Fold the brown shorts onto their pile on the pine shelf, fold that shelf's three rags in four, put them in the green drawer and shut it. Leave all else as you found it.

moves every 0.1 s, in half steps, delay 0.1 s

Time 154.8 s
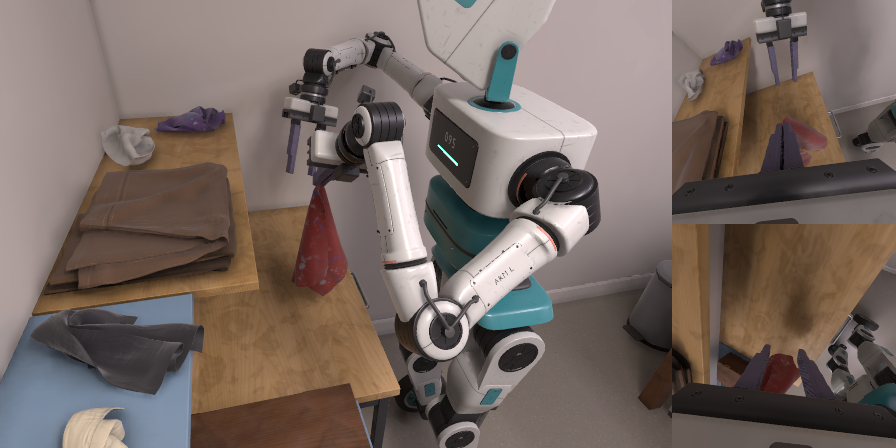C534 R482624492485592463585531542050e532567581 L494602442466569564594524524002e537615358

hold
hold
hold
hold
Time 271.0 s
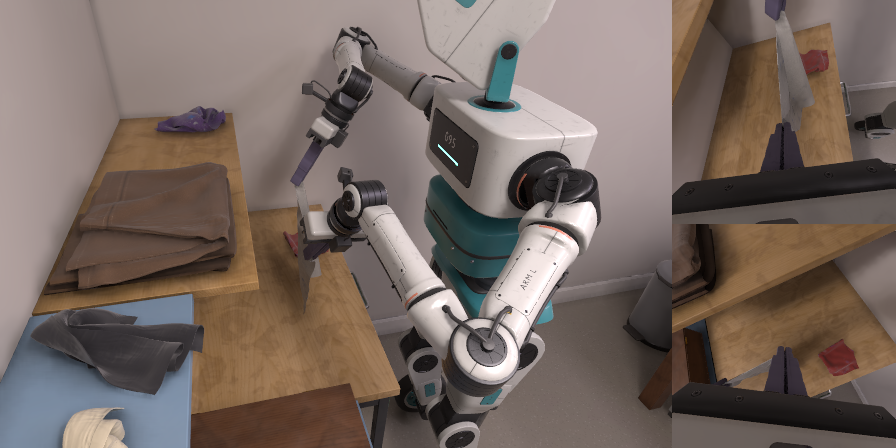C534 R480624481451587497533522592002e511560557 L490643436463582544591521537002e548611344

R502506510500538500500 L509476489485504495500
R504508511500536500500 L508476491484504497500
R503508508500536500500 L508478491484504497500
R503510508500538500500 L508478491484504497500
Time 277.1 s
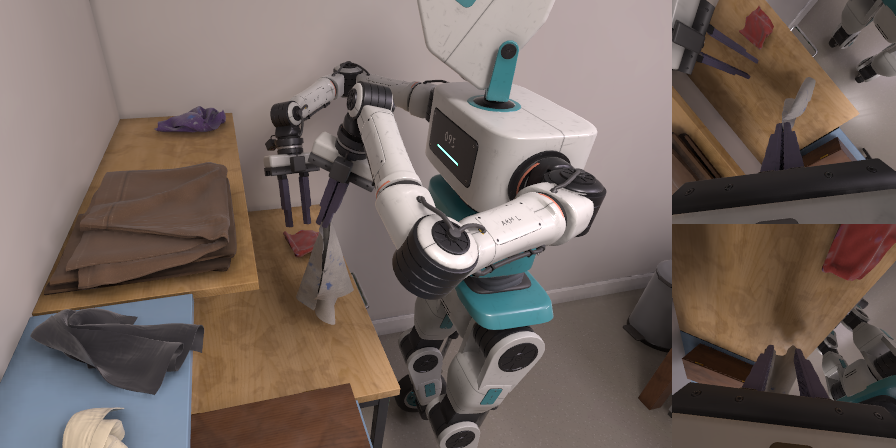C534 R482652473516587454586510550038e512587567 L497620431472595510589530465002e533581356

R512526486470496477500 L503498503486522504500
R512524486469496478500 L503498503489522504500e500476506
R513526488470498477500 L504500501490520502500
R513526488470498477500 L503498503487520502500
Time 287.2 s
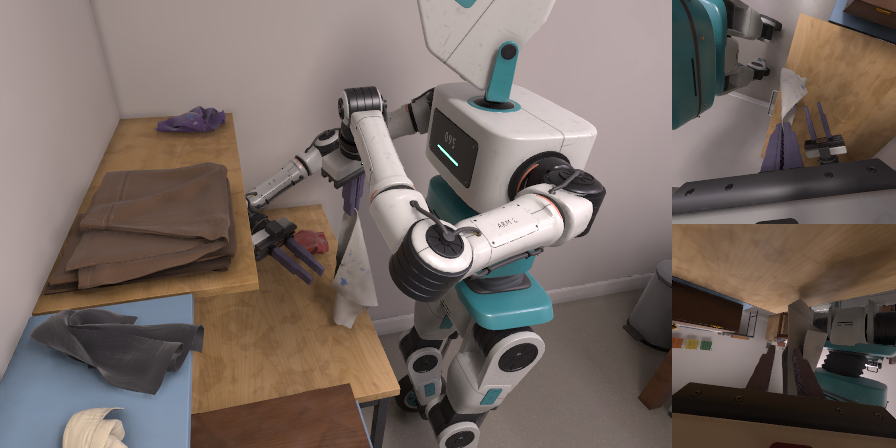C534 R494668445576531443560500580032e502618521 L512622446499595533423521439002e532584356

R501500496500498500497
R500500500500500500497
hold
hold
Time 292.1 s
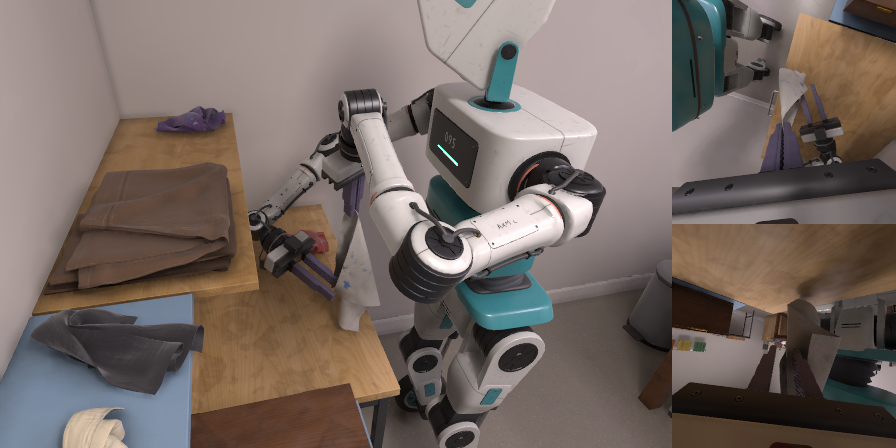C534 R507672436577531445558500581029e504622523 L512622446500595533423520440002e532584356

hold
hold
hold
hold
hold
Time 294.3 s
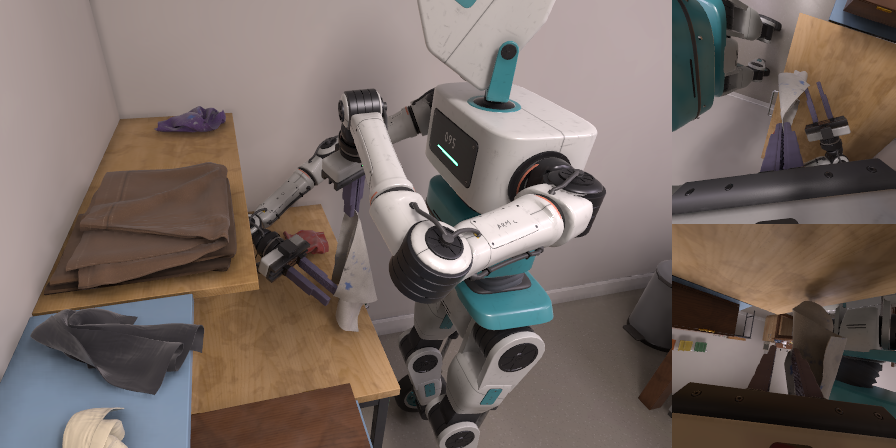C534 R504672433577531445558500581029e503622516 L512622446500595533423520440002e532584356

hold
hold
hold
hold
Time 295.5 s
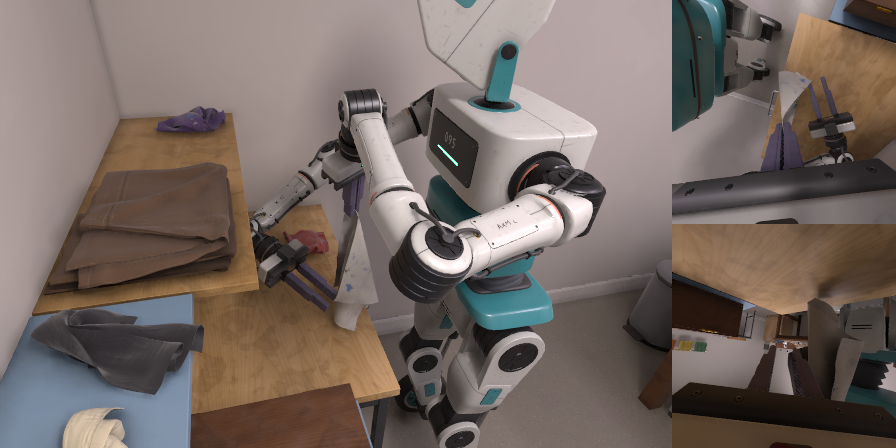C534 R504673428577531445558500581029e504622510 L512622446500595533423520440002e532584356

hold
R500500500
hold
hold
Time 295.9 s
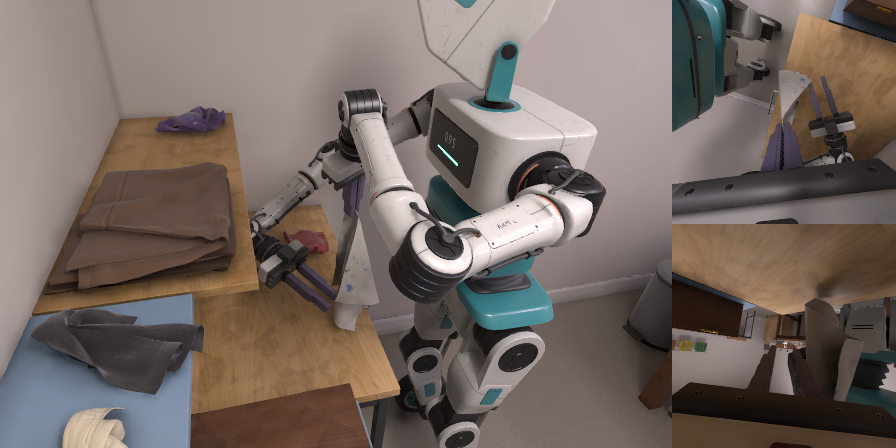C534 R504673428577531445558500581029e504622510 L512622446500595533423520440002e532584356

hold
hold
hold
hold
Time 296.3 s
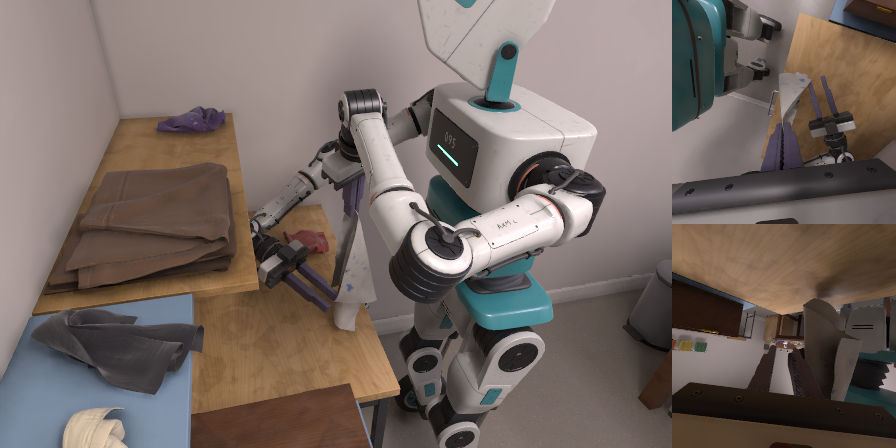C534 R504673428577531445558500581029e504622510 L512622446500595533423520440002e532584356

hold
hold
hold
hold
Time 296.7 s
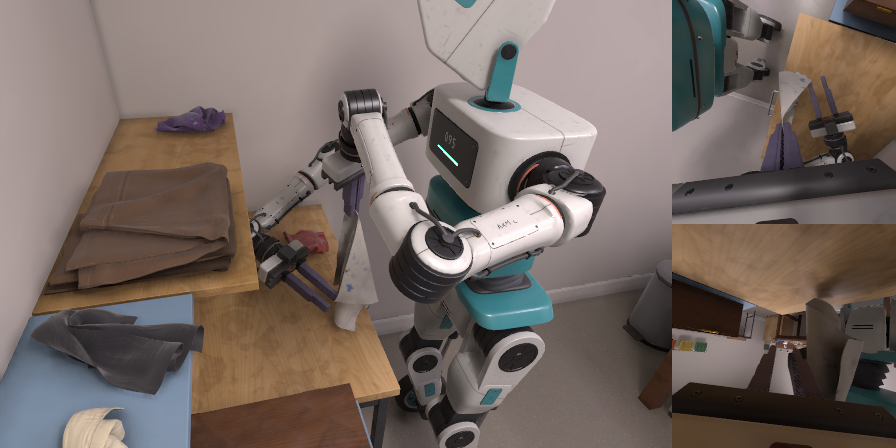C534 R504673428577531445558500581029e504622510 L512622446500595533423520440002e532584356

hold
hold
hold
hold
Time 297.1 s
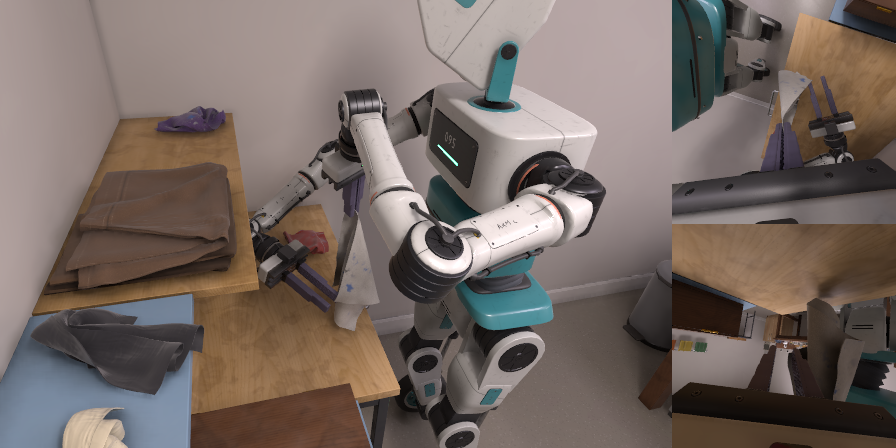C534 R504673428577531445558500581029e504622510 L512622446500595533423520440002e532584356

hold
hold
hold
hold
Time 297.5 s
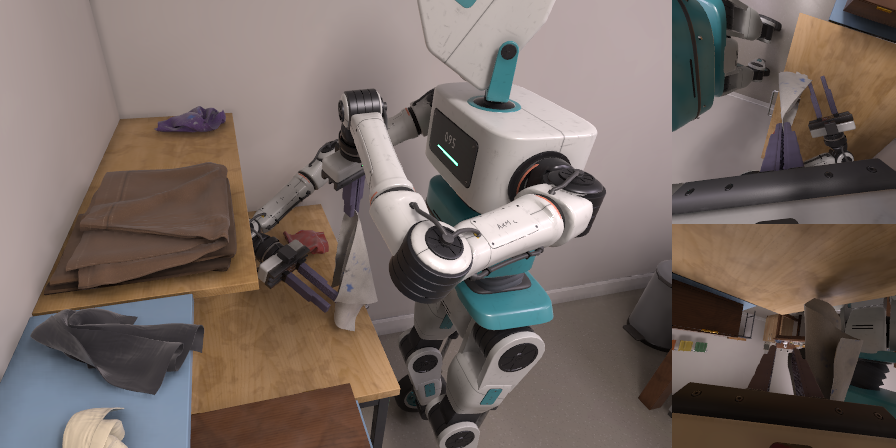C534 R504673428577531445558500581029e504622510 L512622446500595533423520440002e532584356

hold
hold
hold
hold
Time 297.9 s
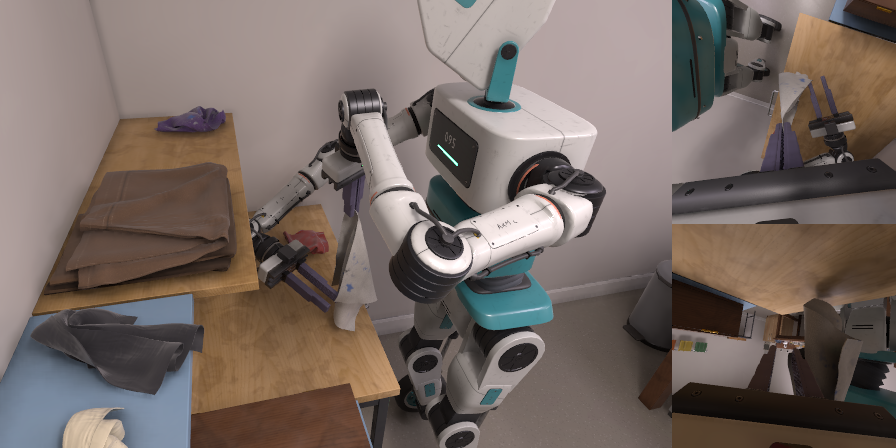C534 R504673428577531445558500581029e504622510 L512622446500595533423520440002e532584356

hold
hold
hold
hold
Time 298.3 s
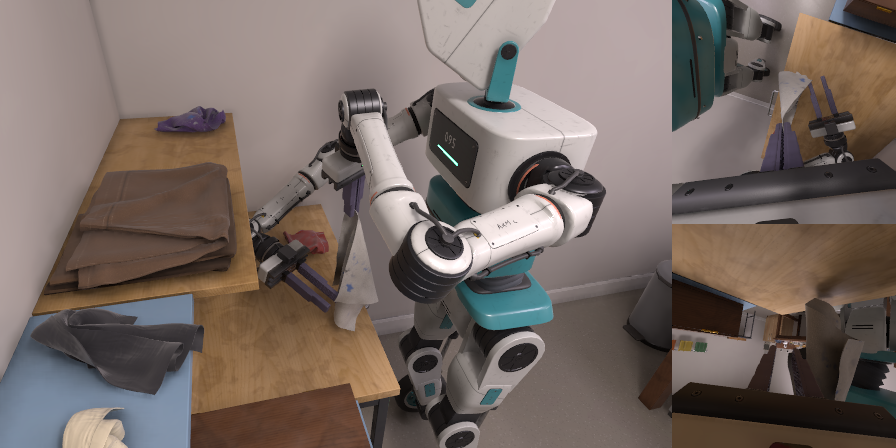C534 R504673428577531445558500581029e504622510 L512622446500595533423520440002e532584356

hold
hold
hold
hold
R503500505500500500493
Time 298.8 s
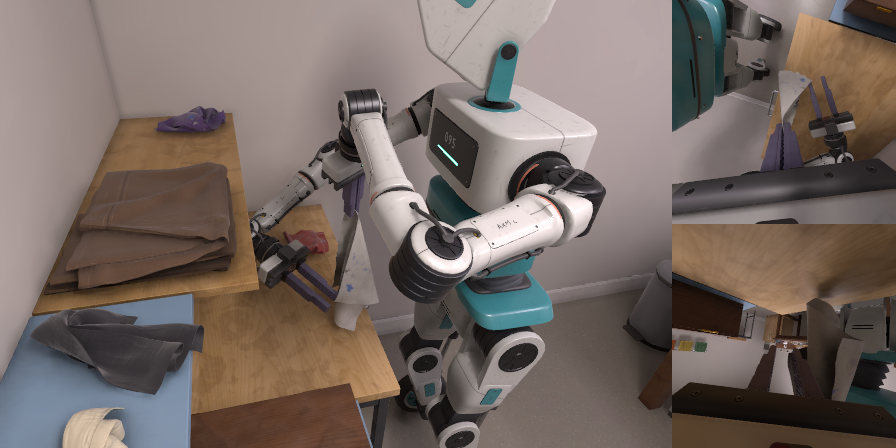C534 R504673428577531445558500581029e504622510 L512622446500595533423520440002e532584356

R508500509500500500486
R508500509
R505500507500500500481
R505500507
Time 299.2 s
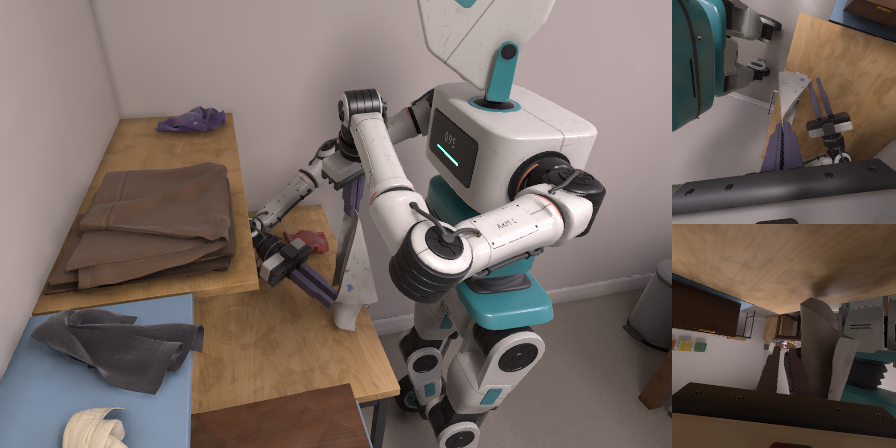C534 R505673430577531444558500581008e504622514 L512622446500595533423520440002e532584356

R505500507500500500492
R505500507
R503500505
hold
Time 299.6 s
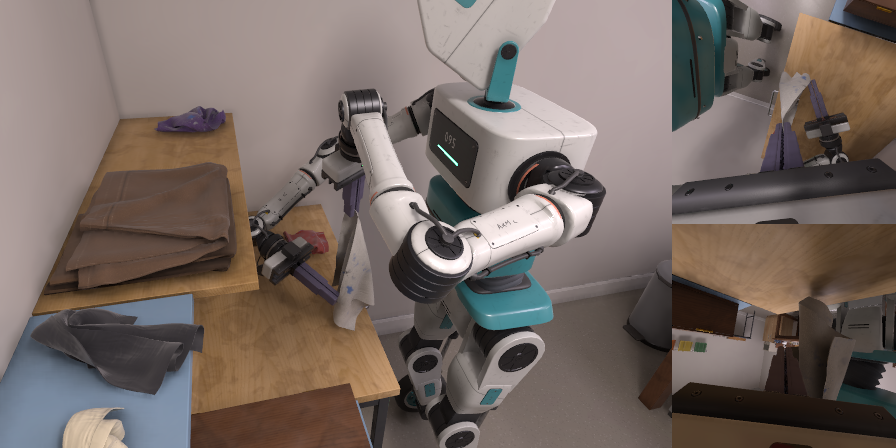C534 R506673431577531444559500581002e504622517 L512622446500595533423521440002e532584356

hold
hold
hold
hold
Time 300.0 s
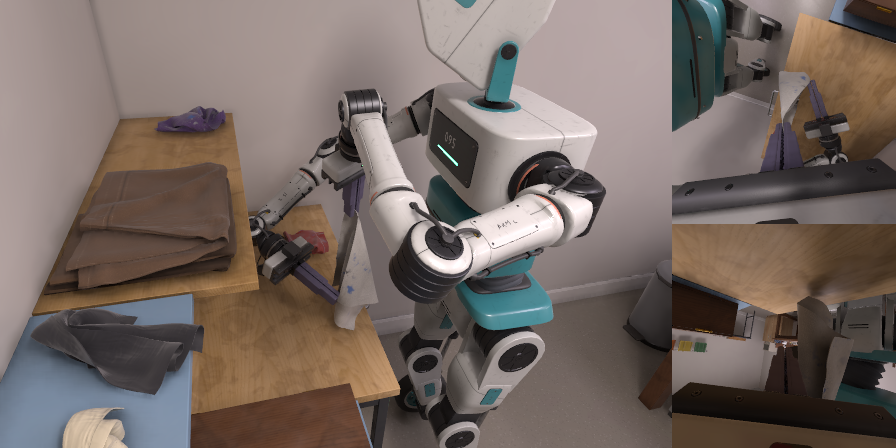C534 R506673431577531444559500581002e504622517 L512622446500595533423520440002e532584356

hold
hold
hold
hold
hold
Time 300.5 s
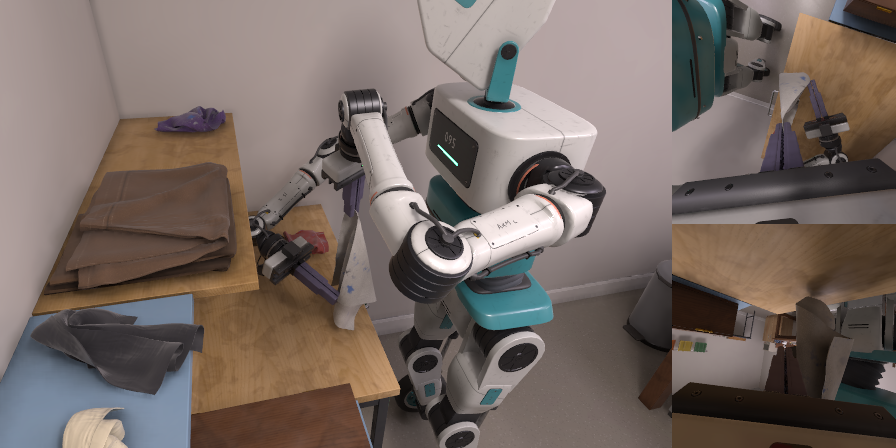C534 R506673431577531444559500581002e504622517 L512622446500595533423520440002e532584356

hold
hold
hold
hold
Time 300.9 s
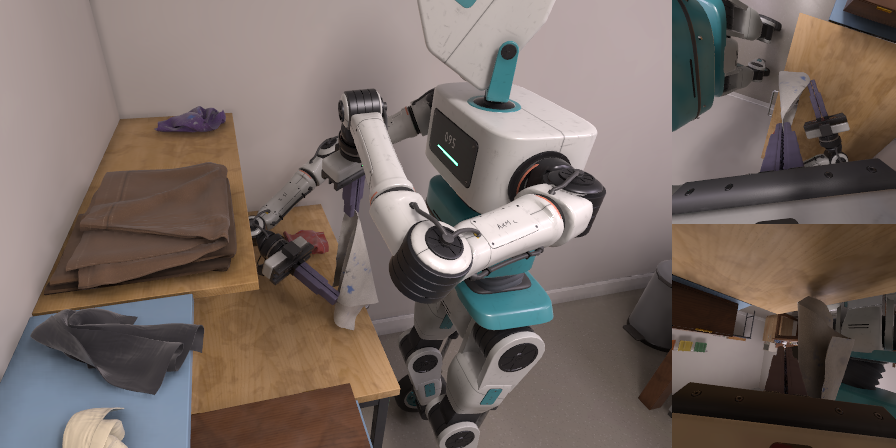C534 R506673431577531444559500581002e504622517 L512622446500595533423520440002e532584356

hold
R486500525502514501500 L498506496500488500500
R474496549502528504500 L497512492500476500500
R467492559503532505500 L497516492500472500500
R470490556505532504500 L496518489500474500500
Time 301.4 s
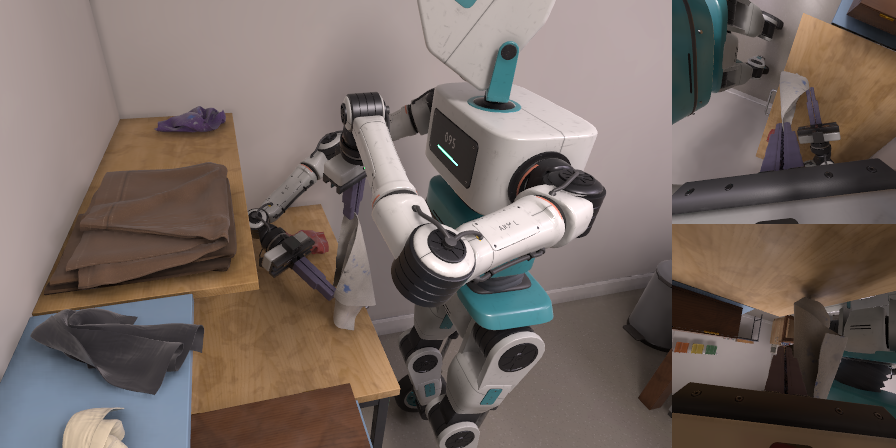C534 R502672438568533435569500572002e505621535 L511624445496595532431520431002e534585354

R470486553505530504500e521472598 L498518485500474500500
R471482554506528505500 L497520482500472500500
R473472553513524509500 L496524480500472500500
R475462553522520511500 L497526479500474500500
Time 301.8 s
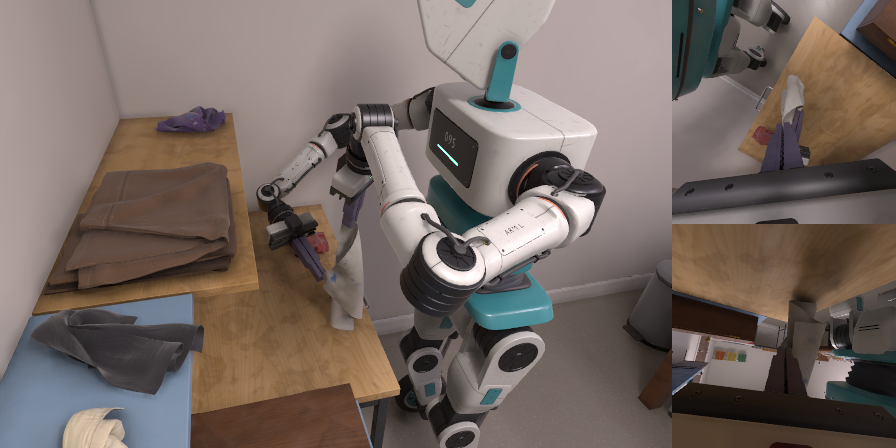C534 R496669450550540423583500555002e510613555 L511629441489595531446521418002e536587350

R475448553525516514500 L498526475500474500500
R478440550522514511500 L497526473500474500528
R487460531513508506500 L499518483500484500500
hold
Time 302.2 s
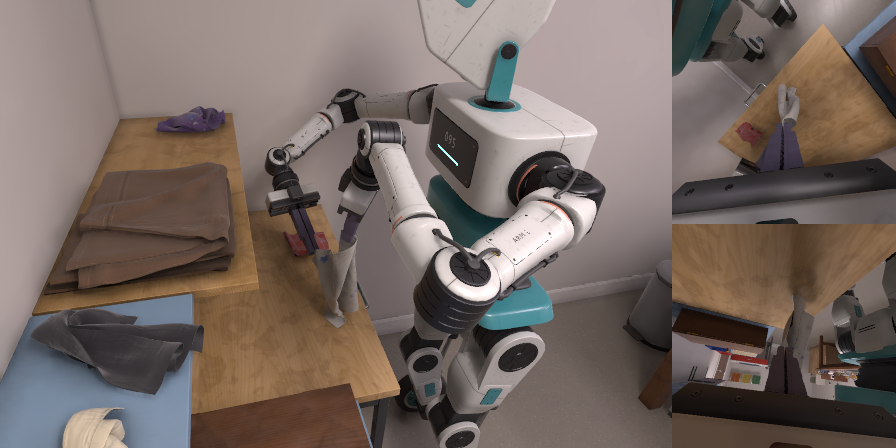C534 R491657460536557426590500544002e514600566 L510634436483594528463521409002e540589346

R500500500500500500500
hold
R500500500
hold
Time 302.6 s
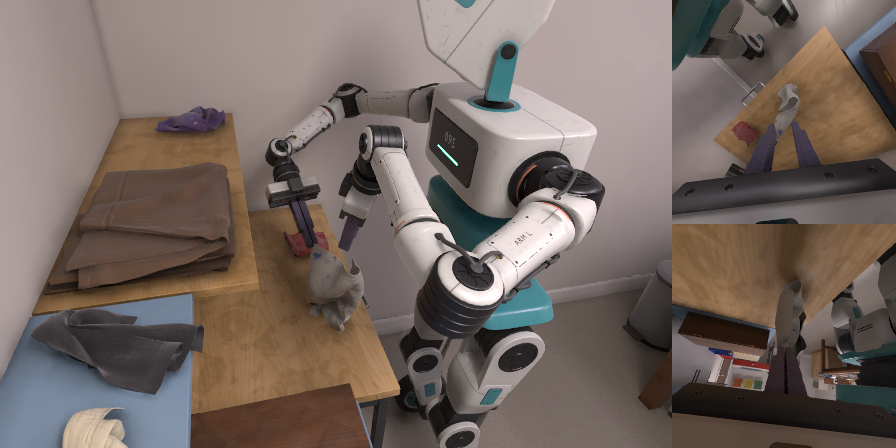C534 R491657461536557426590500544002e514600566 L510635436483594528464521409030e540589346

hold
R500498500 L498500499500498500500
R499490502503500503500 L497500495501490493500
R496480502506500505500 L497502492499482486500
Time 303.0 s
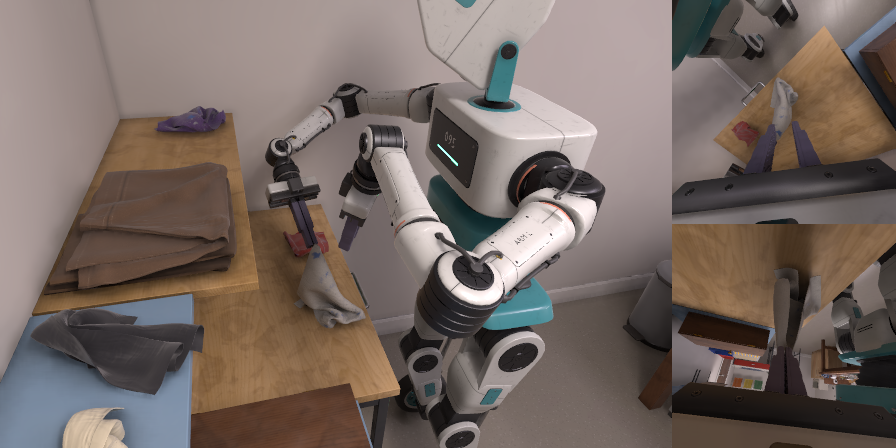C534 R491657461536557426590500544002e514600566 L510635436483595528465521409030e540589346

R493478502508500507500 L495502490499480483500
R493478502506500505500 L495504490500478482503
R495478503506500505500 L497504492502478483500
R495478503506500505500 L497504492500478484504
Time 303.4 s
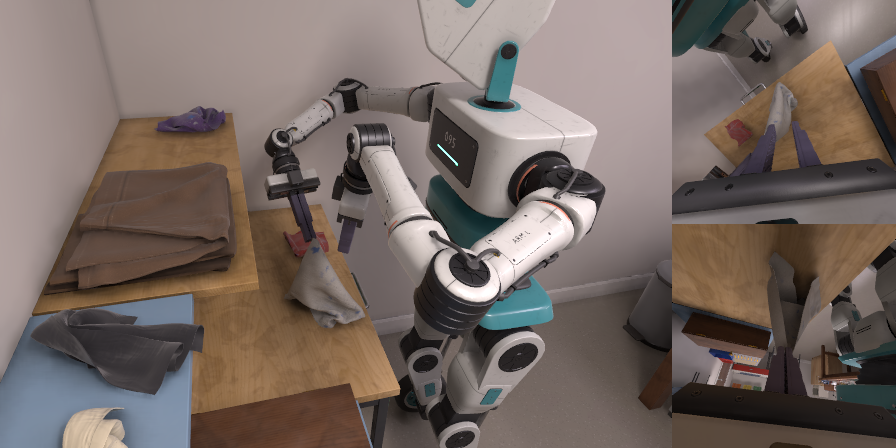C534 R489652461533563429590502544002e513595567 L509635434492596526483525405030e539589348

R496478502506500505500 L497506492499478483500
R494478500505500507500 L497506492499478483500
R493478502505500507500 L498506493502480483500
R495478503506500505500 L498506493502480483500
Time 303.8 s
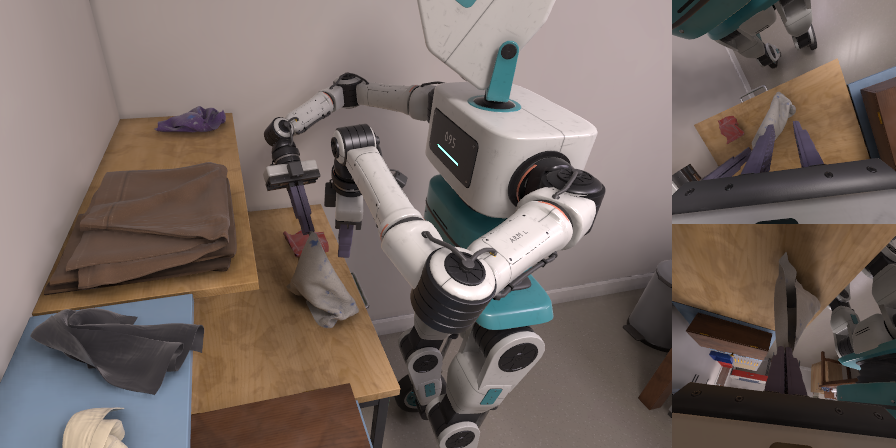C534 R488647462530567432590504544002e513592567 L508636432500597525502525403034e538589348

R496480502508500507500 L497506492499478483500
R494480500508498507500 L497506495499478483503
R493480502506498505500 L498506496500478484500
R493478502506500505500 L500508494500478484504
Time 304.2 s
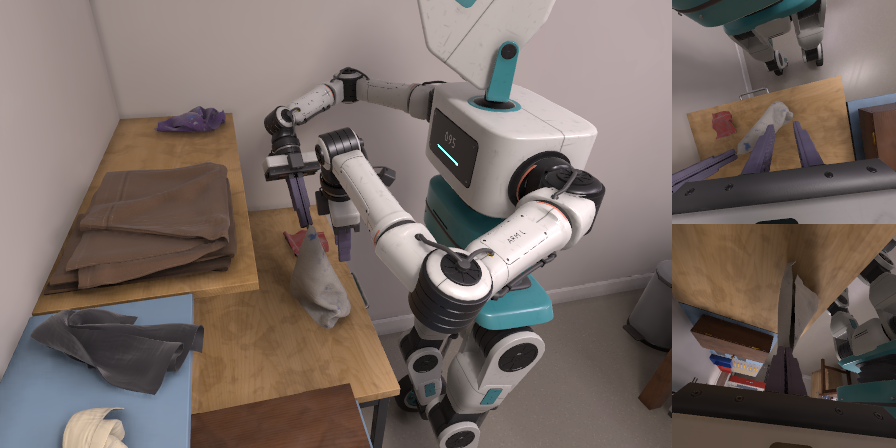C534 R487642462527572436589506545002e512588566 L508638431509596526522524405034e537590349

R496480502506500505500 L500508494500478482500e499498502
R496482502506500505500 L500506494500478482500
R496482502505500507500 L500506497500480484500
R496480502506500508500 L503508497500480484500
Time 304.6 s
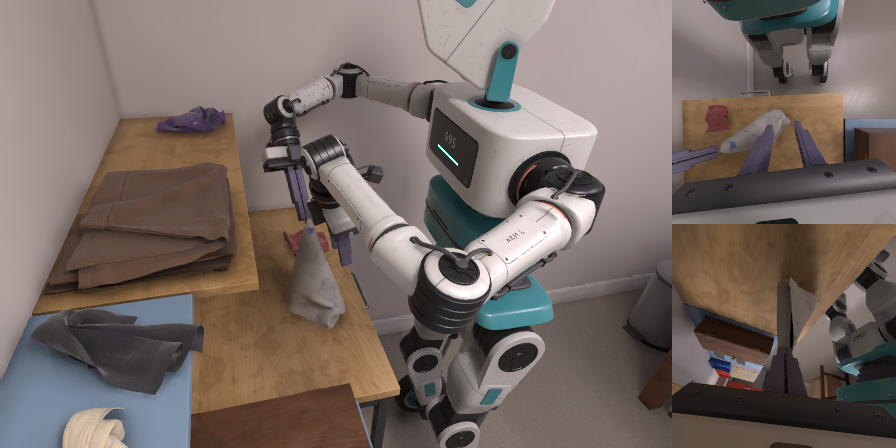C534 R486638463524576440589508545002e512585566 L508639430517594528540520411038e537590349

R495482503508500507500 L503508497499478483500
R495482503506500505500 L500508497500478484500
R493482502506500505500 L500508500503478487500
R494482500506500505500 L500508500508476491500
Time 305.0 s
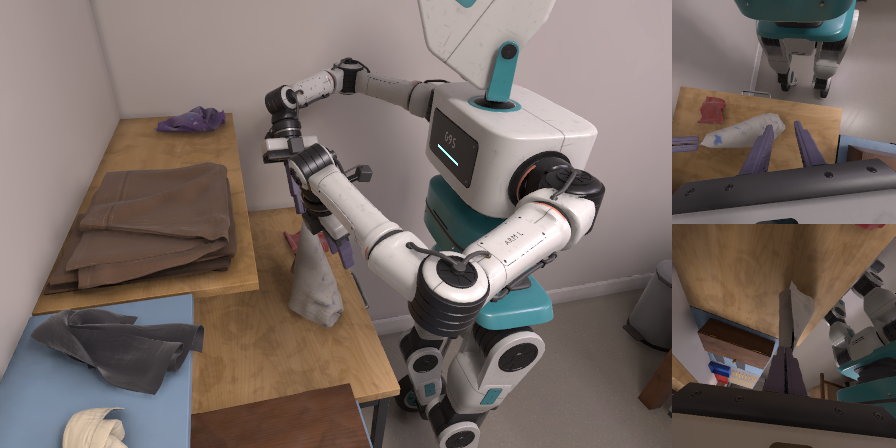C534 R485634463521580443588510546002e511582565 L508641429523592531555514417038e537592349

R496484502506500505500 L500510500509474492500
R496484502506500505500 L500510500509474492500
R495484503508500507500 L499510502509476492500
R495484503506500508500 L499512502509476492500
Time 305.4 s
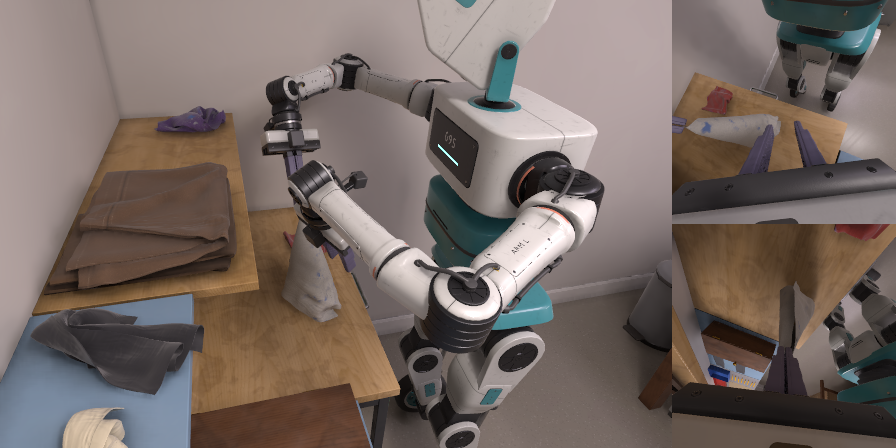C534 R483630464517584448588511547002e510578563 L508643429522588542572515432038e543596344

R496484502505500507500 L500514500507474492500
R496484502506500505500 L500512500507474492500
R496484502506500505500 L499514502509476492500
R496482502506500505500 L497516500509476492500
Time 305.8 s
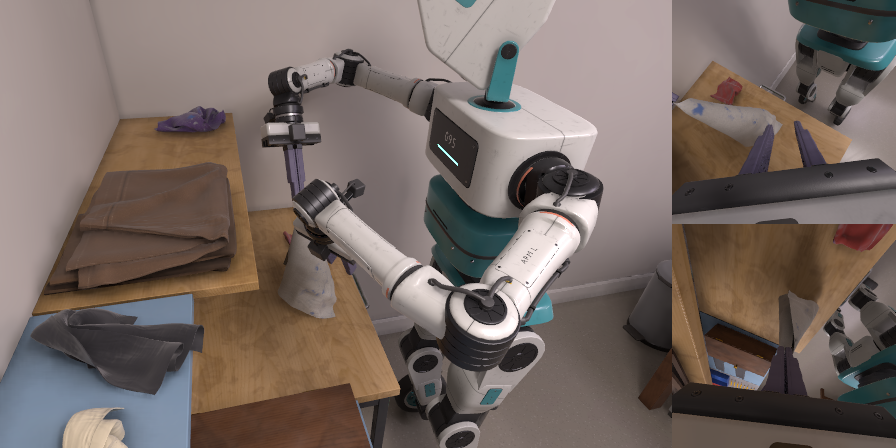C534 R482627464513587452587513547002e510575562 L508646429518584551585514448038e548599340

R495482503508500507500 L497516500509476492500
R495482503508500507500 L497514500508474494500
R494484500506500505500 L497516500508474494500
R495484503505500507500 L497516503509476492500
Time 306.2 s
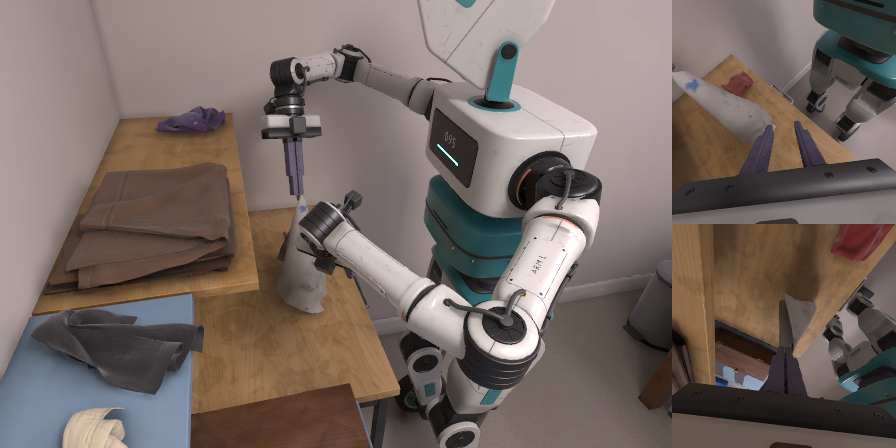C534 R481623465509590457586515548002e510572560 L507649429512579560594511467038e554602337

R495482503505500507500 L497516503509476492500
R495482503506500505500 L497518503509476492500
R496484502508500507500 L497518503512476495500
R496486502508500507500 L496516502515478498500
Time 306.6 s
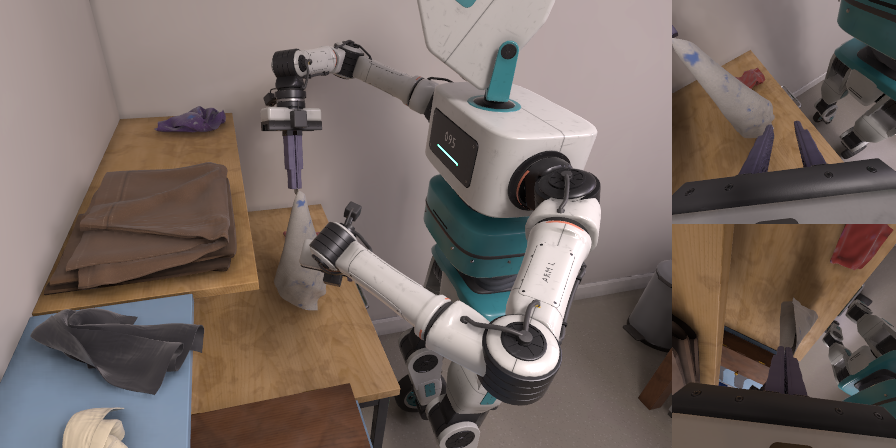C534 R480619466505592461586517549002e509569559 L506653430504574567599508485038e560605334

R496486502506500505500e501478490 L496516505517480499500
R495486503506500505500 L496516505518480500500
R495488503508500507500 L496518505518480500500
R496490502508500507500 L496518505518480500500
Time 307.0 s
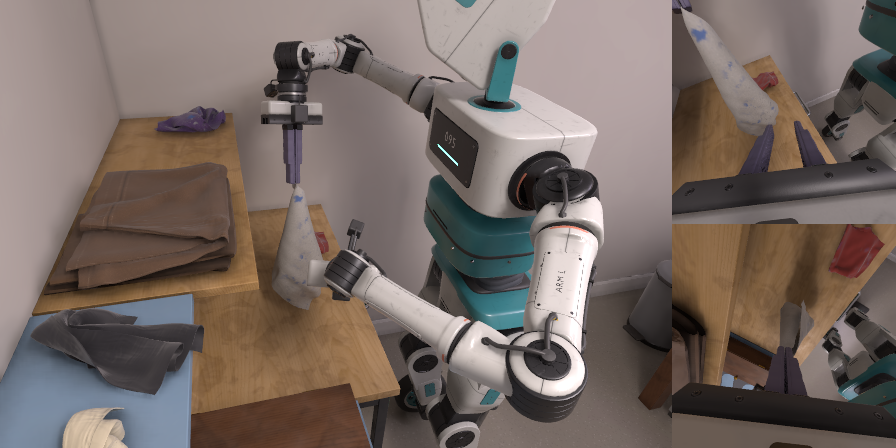C534 R479616466500594466585518550002e509565557 L506657431494565576600508502038e568609331

R496490502505500507500 L495518506520480501500e533512492
R497492503505500507500 L495518506520480501500
R497496503506500505500 L496520507518480500500
R499498502506500505500 L496522507520480499500
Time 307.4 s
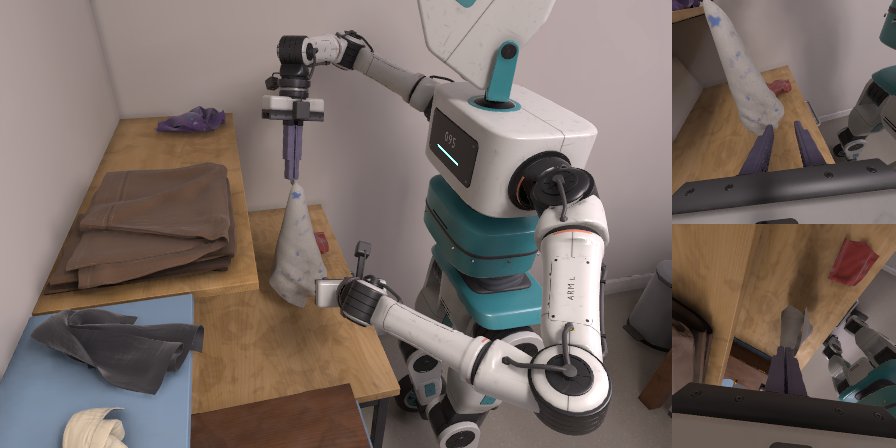C534 R478614467496595470584520551002e509562555 L505661432481553583598506518038e575613330

R497504500506500505500 L495522506520480501500
R499512502505500504500 L493522505518480500500
R500522500503498503500 L495522506518480500500
R501526498 L495520506518480500500
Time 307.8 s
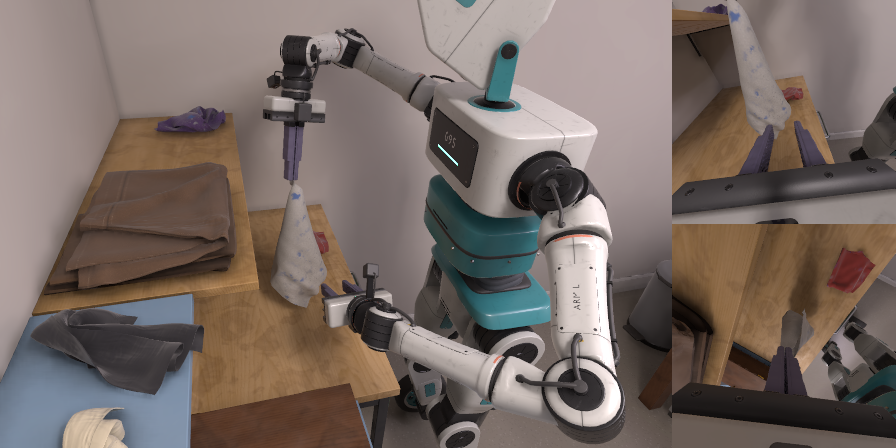C534 R478616467493596474583520552002e509562554 L503666434468540586594502534038e582619331

R500518500500500503500 L497514503
L499504502503496500500
hold
hold
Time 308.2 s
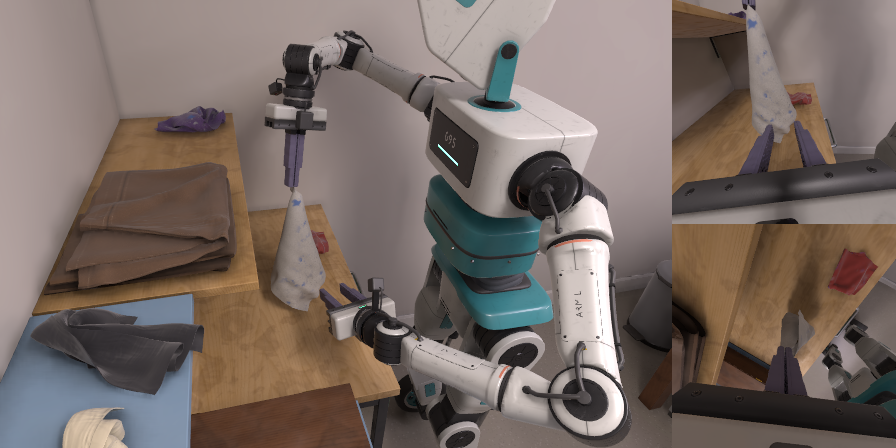C534 R478619467492596474583521552002e509563555 L503668434462535586591500541038e584622331

hold
hold
hold
hold
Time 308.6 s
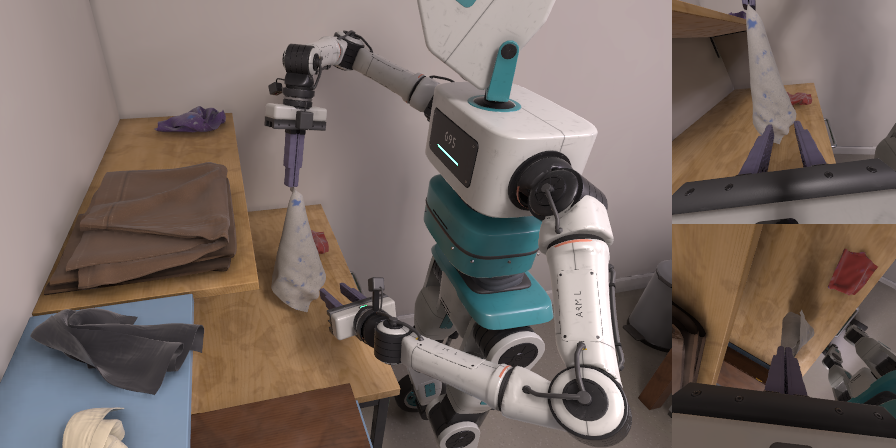C534 R478619467492596474583521552002e509563555 L503668434462535586591500541038e584622331

hold
hold
hold
hold
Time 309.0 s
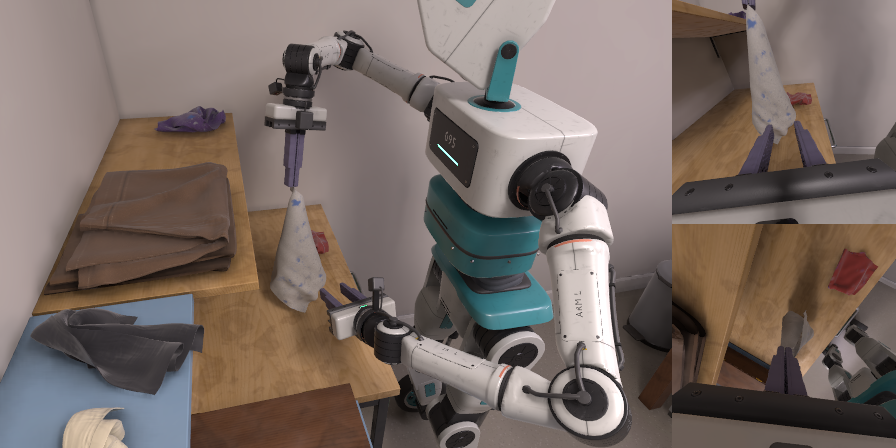C534 R478619467492596474583521552002e509563555 L503668434462535586591500541038e584622331

hold
hold
hold
R500492500502488501500
R501484498503476505500
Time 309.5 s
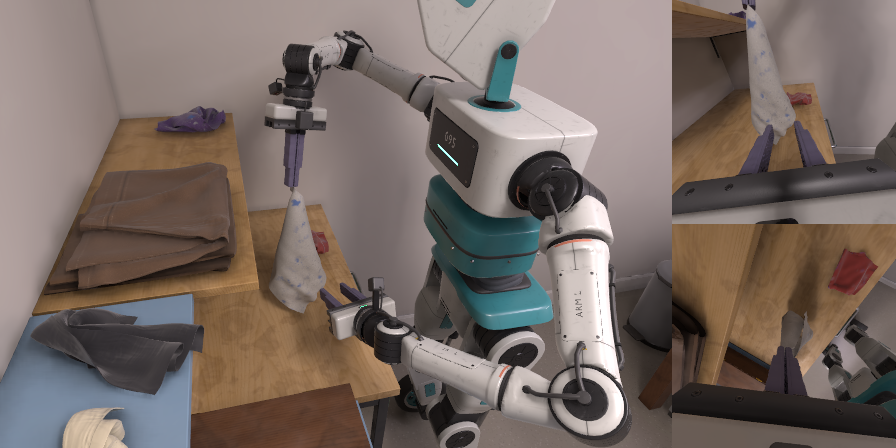C534 R478619467492596474582521553002e509563554 L503668434462535586591500541038e584622331

R503482500503472508500
R502482501501472508500
R502486501501470508500
R500490500503470508500
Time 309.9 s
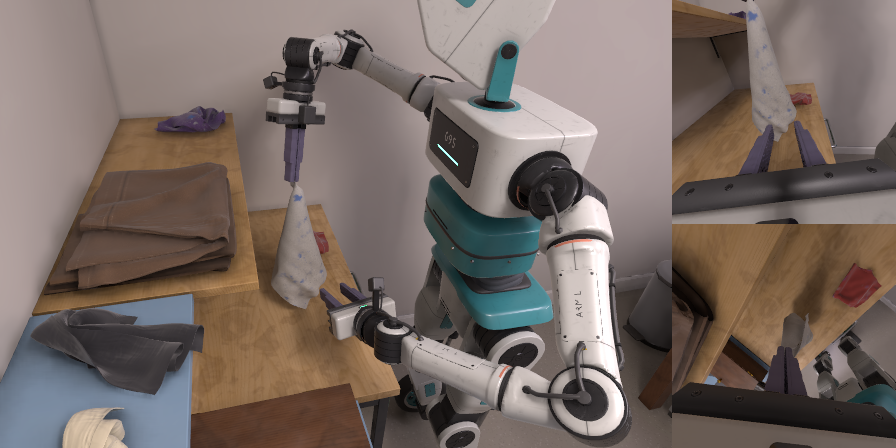C534 R478615467492596474568525570002e509562554 L503668434462535586591500541038e584622331

R500494500503468508500
R501498498503468508500
R502500501503468508500
R503500500503466508500
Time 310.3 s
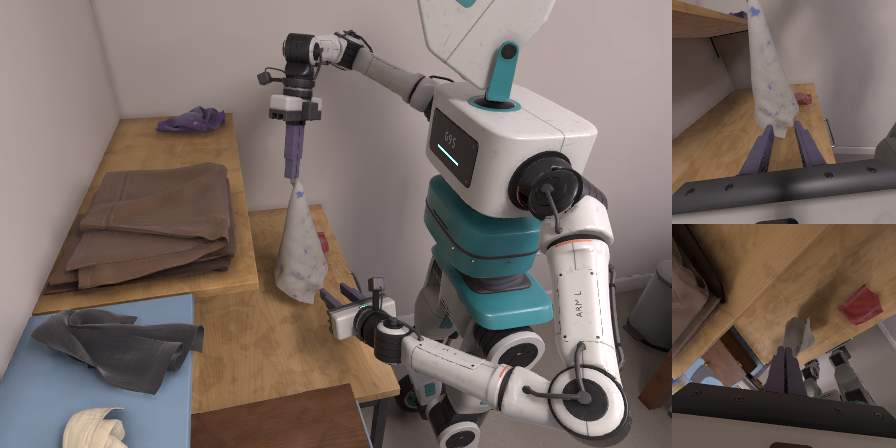C534 R479614467492596475547526584002e508563554 L503668434462535586591500541038e584622331

R503500500502466510500
R502500501502466510500
R502500501503466508500
R500500500503466508500
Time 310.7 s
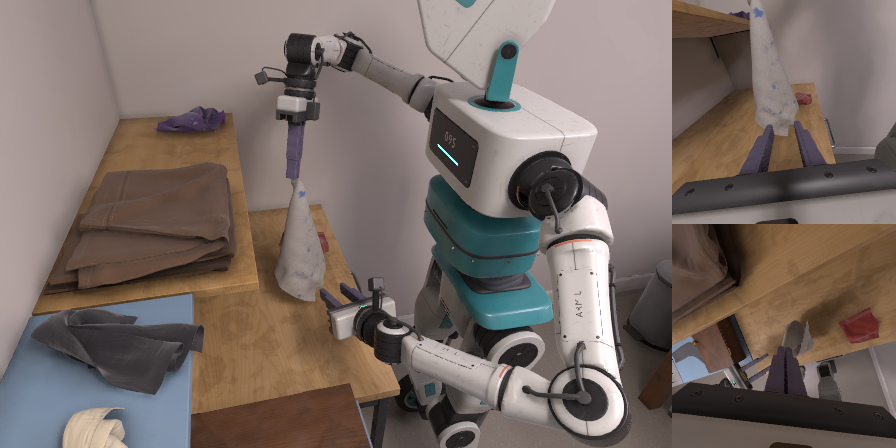C534 R479614467492596475521527594002e508564554 L503668434462535586591500541038e584622331

R500500500502464510500
R502500501502464510500
R502500501502464510500e502498501
R501500498503464508500
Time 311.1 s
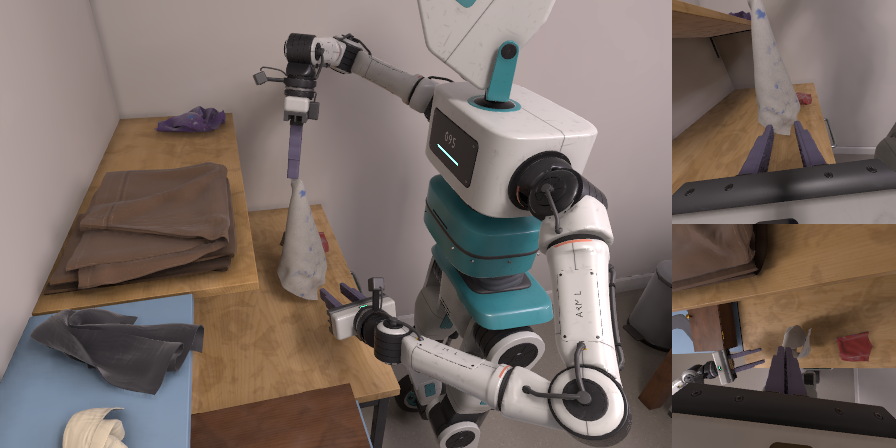C534 R479614467492596474493525597002e508565554 L503668434462535586591500541038e584622331

R501500498503464508500
R502500501502464510500
R502500501504464511500
R502500501504464511500 L500500500
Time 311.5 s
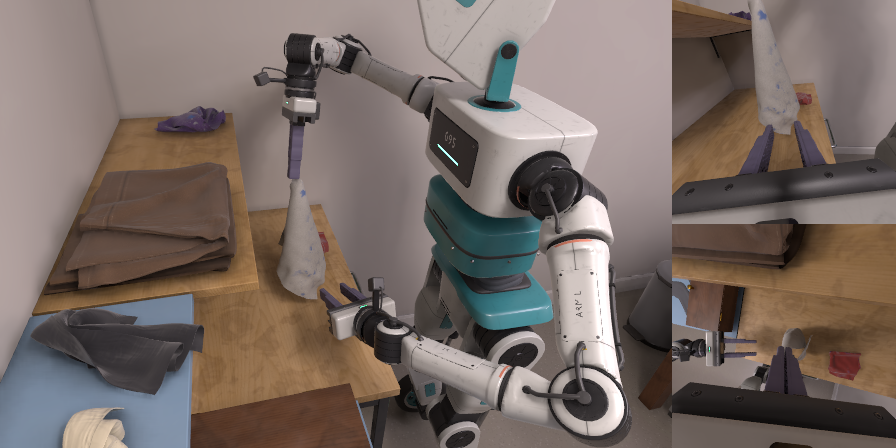C534 R480614467492596474465522591002e508566554 L503668434462535586591500541038e584622331

R503500500503464508500
R502500501503464508500
R500500500502464510500
R501500498502464510500
